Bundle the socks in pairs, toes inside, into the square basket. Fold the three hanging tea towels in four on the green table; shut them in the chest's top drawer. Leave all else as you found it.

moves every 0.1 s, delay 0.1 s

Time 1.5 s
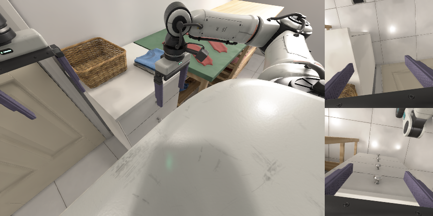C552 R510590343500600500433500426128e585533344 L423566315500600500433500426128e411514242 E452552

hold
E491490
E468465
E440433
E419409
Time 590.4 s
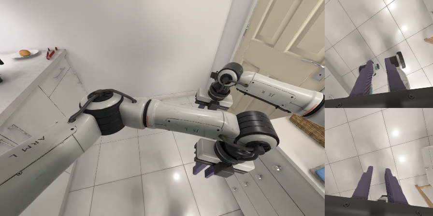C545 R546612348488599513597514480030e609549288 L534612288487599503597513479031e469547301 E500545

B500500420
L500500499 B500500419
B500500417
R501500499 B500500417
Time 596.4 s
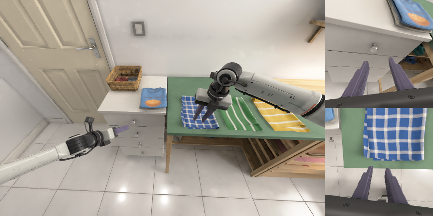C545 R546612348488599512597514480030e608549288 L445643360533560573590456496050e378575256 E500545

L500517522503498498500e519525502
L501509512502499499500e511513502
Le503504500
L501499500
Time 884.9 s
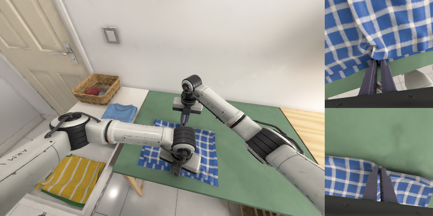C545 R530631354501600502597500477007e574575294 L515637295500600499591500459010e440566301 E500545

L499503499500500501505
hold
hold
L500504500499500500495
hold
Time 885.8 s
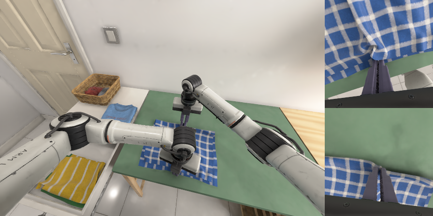C545 R530631354501600502597500477007e574575294 L515637295500600499591500459002e440566301 E500545

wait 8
L500500500
L500499499
L500498499500501500500
L500495500
L500493500
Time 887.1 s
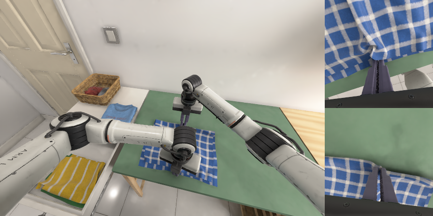C545 R530631354501600502597500477007e574575293 L515637295500600499591500458002e440565301 E500545

L500493500
L500492500
L500491500
L500492500
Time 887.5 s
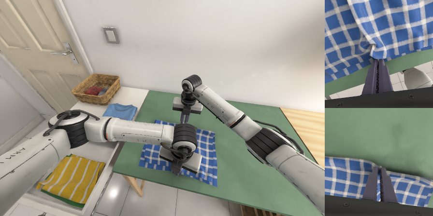C545 R530631354501600502597500477007e574575293 L515633295500600499591500458002e440564302 E500545

L500493500
L500495499
hold
hold
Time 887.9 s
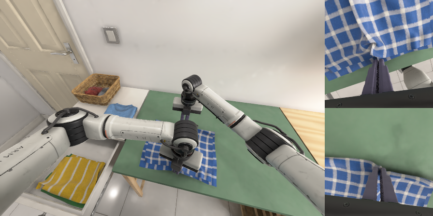C545 R530631354501600502597500477007e574575293 L515630295500600499591500458002e440563302 E500545

hold
R500496500 L500498500500498500500
R499491500501500499500e503494503 L500494500500496500500
R499488501e505491504 L500492500501496500500
R499488500501500500500e505492504 L500492500501496500500
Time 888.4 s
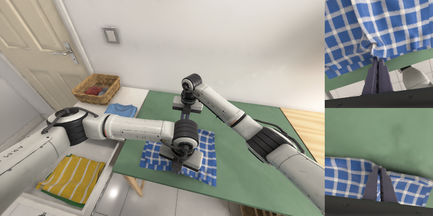C545 R530628354501600503597499477007e575573295 L515629295500600500592500461002e440562303 E500545

R499488500501500500500 L501491500501495500500
R498488500502500500500 L501490499501495500500
R498487500 L500490499501495500500
R499486500501499500500e504490504 L500489500500495500500
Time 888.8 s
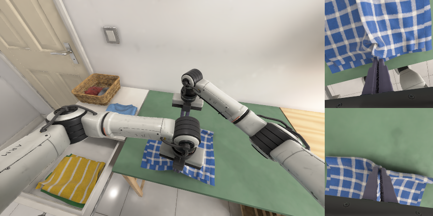C545 R529623354501600505597500478007e577571295 L515625295500600501595501468002e441561303 E500545

R498486501502499500500e505488505 L501488500500495500500
R498486501502500499500e503490504 L500488500501494500500
R498485500e500492504 L500487500502495500500
R498485500502500500500e503489505 L500486500501497499500
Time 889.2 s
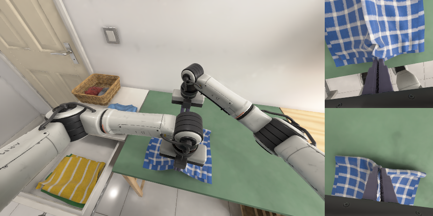C545 R528616354502600508598500478007e578566297 L515619295500600503597501476002e441558304 E500545

R498484500502500500500e506487504 L499485500501498499500
R499484501502500499500e504488504 L498484500502499500500
R498484501502500499500e504487504 L499483500502500500500e500484504
R498484501502500500500e505484504 L498483501502500500500e499477506
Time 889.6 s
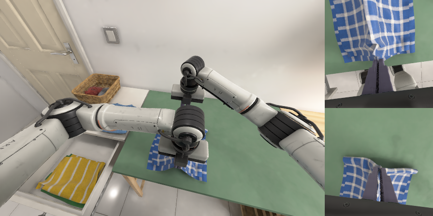C545 R528609355503599511598500478007e580561299 L515612295501600505598500478002e441554305 E500545

R498484500502500500500e505482504 L497483501e498481505
R497485500502500499500e504483504 L497482500501500500500
R497485501502500499500e501487503 L497482500502500500500
R497486501502500499500e499491503 L497483501502500500500e496482502
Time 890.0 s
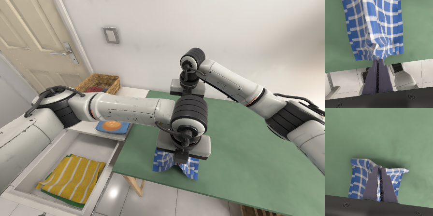C545 R526602355504599514598499478007e582554301 L514604295501600508598500478002e440547307 E500545

R496486501502500499500e499488503 L496484501501500499500e494477503
R495487501502500499500e499484504 L495485501501500499500e492483502
R494487502502501499500e497485504 L495486501501500498500e491490500
R493487501502501498500e494485504 L494486501
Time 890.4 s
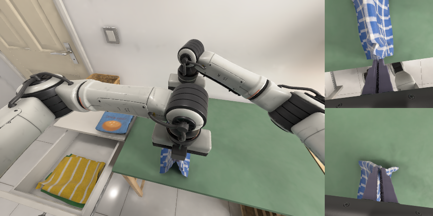C545 R524596355505598517598499478007e581548303 L512597296503599510598499478002e437539308 E500545

R493488501502500498500e494484504 L493487502501500499500
R493488502502500499500e495487503 L492487502501500499500
R493489502502500499500 L492488502501500499500
R492490502502500498500 L491489502501500499500
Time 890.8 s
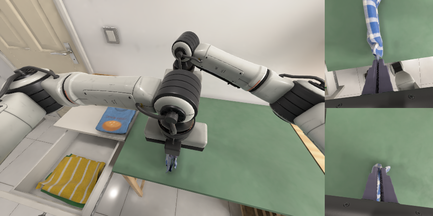C545 R521590356508598520597497477007e578542304 L509591297505599512597497478002e433536307 E500545

R491490502502500498500 L491489501501500499500e488491500
R492490502502500499500e493488502 L491490502501500499500e486487498
R493491502502500499500e494486502 L492491502500500499500e487487498
R493493502e495490501 L493492501500500499500e488490498
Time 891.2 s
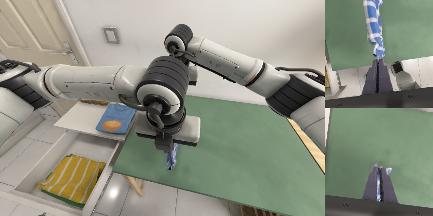C545 R518587357510597523597495477007e574537305 L505587298507599514597496478002e427532307 E500545

R496496501501500499500e496495500 L495495501e494492498
Re500497499 Le499496499
R500500500
hold
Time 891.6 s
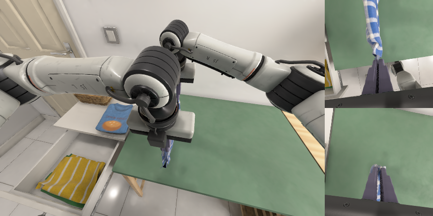C545 R516585357511596524597494477007e573535305 L503585298508599514597495478002e425530306 E500545

hold
hold
hold
hold
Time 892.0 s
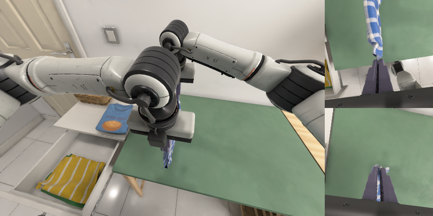C545 R516585357511596524597494477007e573535305 L503585298508599514597495478002e425530306 E500545

hold
R493500502501501500500 L493499501500500499500
R486499503502501499500 L486499502501500498500
R482499504502500498500 L482500503501500498500
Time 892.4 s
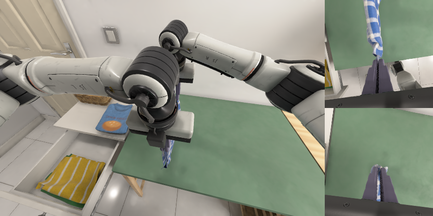C545 R514585357511596524597494476007e569535306 L501585298509599514597494477002e421530305 E500545

R481500504502500498500 L481500503501500498500
R481500505502501498500 L481499504
R480499505502501498500 L480499504500501498500
R479499504503500498500 L479500503500501498500
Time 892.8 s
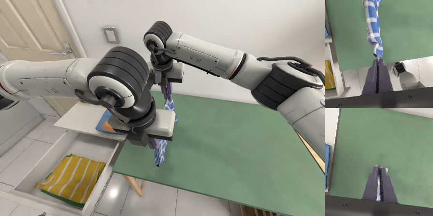C545 R506585359515595526597492475007e559533306 L493585300512598515597492477002e410532302 E500545

R479500505503500498500 L478501504501500498500
R477502506 L477502505501500499500
R475503506502500500500 L474503505
R474506506 L474506504501500500500
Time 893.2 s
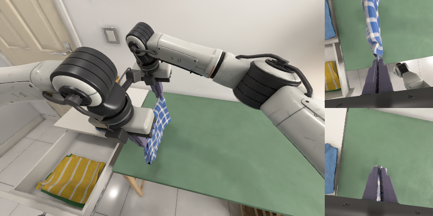C545 R496585362517594529596490475007e547532305 L483585302515598516597489476002e397534295 E500545

R476509505 L477509503
R486513504502500501500 L485514502501499501500
R495517502502499503500 L495518501501499503500
R503521500501498504500 L503520500501499505500
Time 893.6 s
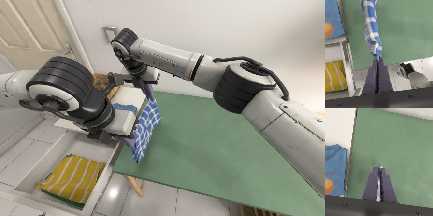C545 R488590363516594531596492475007e542535304 L474590304514597518597490477002e392538291 E500545

R508521499500498506500 L508519499501499506500
R515516498499498507500 L515516496500499507500
R521511496498498507500 L521512495499498507500
R525510495498498508500 L525509495499498507500
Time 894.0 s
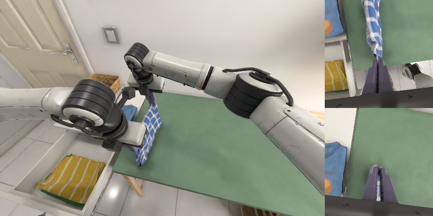C545 R492598362507595530598500478007e555541306 L479598303504598519597500478002e404540299 E500545

R525510495498498507500 L525509494499499506500
R523512495498499505500 L523511494499500505500
R521514495497499504500 L521514495498500504500
R521515496497499503500 L521516495498499503500
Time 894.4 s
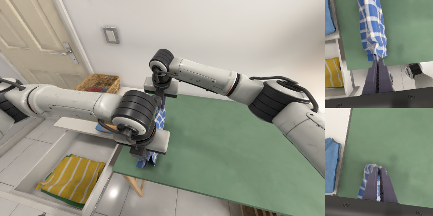C545 R502603360497596528598509480007e571546305 L489603300495598517597508479002e421542305 E500545

R521517496498500502500 L521516495498499502500
R519517496499500502500 L520517495498500502500
R519517496498499503500 L519517496498500502500
R519517496498499503500 L519517496498500502500
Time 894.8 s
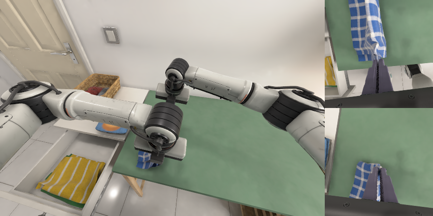C545 R511610358493597525597512481007e581551302 L498611298491599514597512479002e433546307 E500545

R519517496498500502500 L519517496498500502500
R517517496498500501500 L518516496498500502500
R517517496498500501500 L517516496498500501500
R517518496498500501500 L517517496
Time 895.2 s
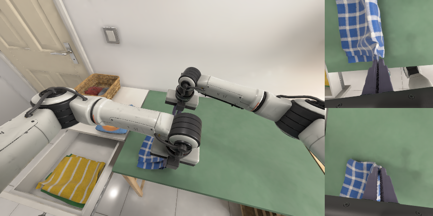C545 R519618356490597522597514481007e588555298 L506618297487599510597515479002e443550306 E500545

R517517497498500501500 L517517496499500500500
R516516497498500501500 L516516496498500501500
R516515497498500501500 L516514497
R516513497498500501500 L517513497499500500500
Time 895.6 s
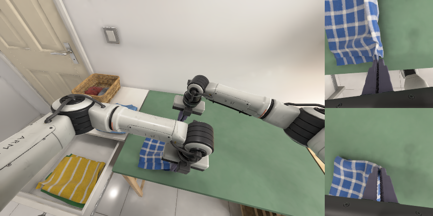C545 R526626355488598519597516480007e594558295 L514625295486599508596516479002e451554304 E500545

R516512497498500500500 L517512496498500500500
R516511497498500500500 L516511496
R516511496498500500500 L516510496498500499500
R517509496498500499500 L516509496498500499500
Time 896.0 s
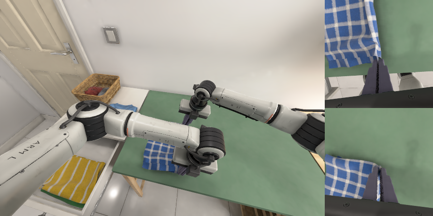C545 R534631353487598515597516480007e598560292 L521631293485599505596515478002e458557302 E500545

R515507497498500499500 L515507497498500499500
R509504498 L509504498
hold
hold
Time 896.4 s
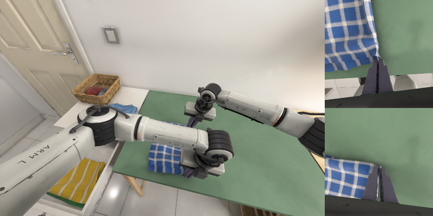C545 R539633352488598513597515479007e600560290 L526633292486599503597514478002e461558301 E500545

hold
hold
R502501500500500500505 L502500500500500500510
R504501500500500500513 L503500499500500500518
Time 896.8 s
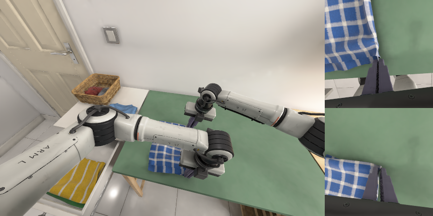C545 R539634352488598513597514479007e600560290 L526633292487599503597514478002e461558301 E500545

R504501499 L504501499
R504501499500500500523 L504501499500500500526
R504501499 L504501499
R504499499500500499508 L504499499500500499508
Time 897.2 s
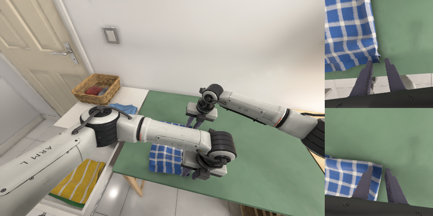C545 R541634351488598513597514479031e602560289 L528634292487599503597514478031e463559300 E500545

R505492499498500498500 L505492499499500497500
R505486499496500496506 L505485500499499496506
R500484499496500496500 L501484502499499495500
R495485498496500496506 L496485503499500495506
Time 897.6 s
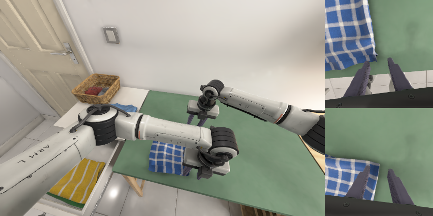C545 R542629351493599509597509479045e600557292 L530628292492600502597508478045e460557301 E500545

R492485498496500496500 L493486505499500496500
R493486498497501497500 L494487505499500496500
R496492499498500498500 L496492502
hold
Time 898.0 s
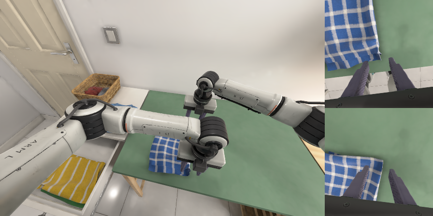C545 R540623350497600504598504478051e596554295 L527623293498600501598502478051e454555304 E500545

R500500500500500500500 L500500500
hold
R499501500 L499501501
R498504501 L497505503
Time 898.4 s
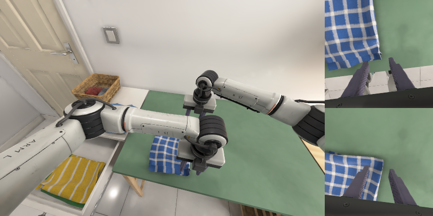C545 R539624350497600504598504478051e595554295 L527623293498600500598502478051e454555304 E500545

R497508501500500500497 L494509506
R497510500 L493510507
R497510500 L494510506
R498511501 L496512504
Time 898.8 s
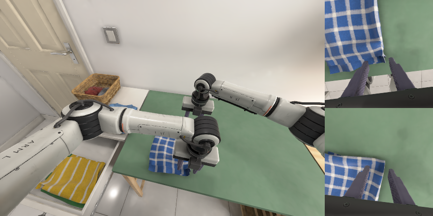C545 R538627350497600504598504478048e594556295 L524627296498600500598502478051e451557304 E500545

R499513501 L498514502
R500514500 L500514501
R500514500 L501513500
R500511500 L500510500
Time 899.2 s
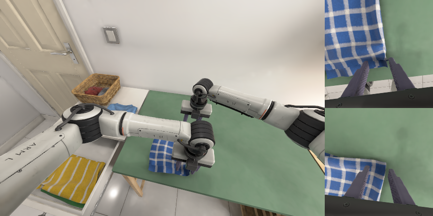C545 R538634351497600504598504478048e593559295 L524634297498600500598502478051e451560303 E500545

R500507500 L500507500
R500505500 L500506500
R500505500 L500505499
L500503500
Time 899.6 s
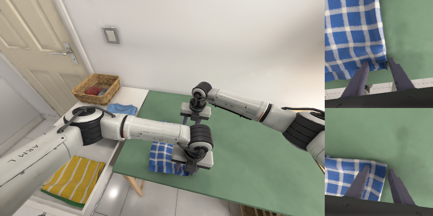C545 R538636351497600504598504478048e592560295 L524636297498600500598502478051e451561302 E500545

R500501500
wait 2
R500501500 L500501500
R500503500
R500504500 L500502500
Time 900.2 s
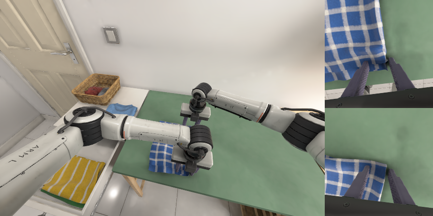C545 R538637351497600504598504478047e592560295 L524637297498600501598502478051e451561302 E500545

R500504500
R500505500500501500500 L500502500
hold
R501505500500500500500
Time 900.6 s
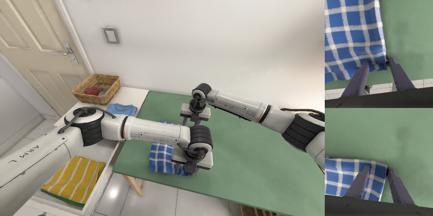C545 R538637351496600505597504478047e592560295 L524637297497600501598503478051e451561302 E500545

R501504500 L500503500
L500503500500500500500
hold
hold
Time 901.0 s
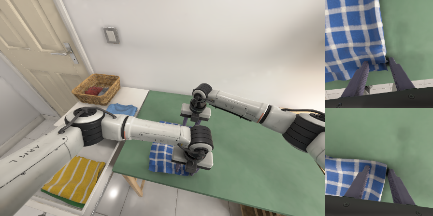C545 R538637351496600505597505478047e593561295 L524637297497600501598503478051e452561302 E500545

hold
R500504500500500499495 L499502500499500500495
R499503500 L498502500
R499503500499500498489 L497503500499500499490
R498504501 L496503501
R499504501500501499491 L496503501499500499490
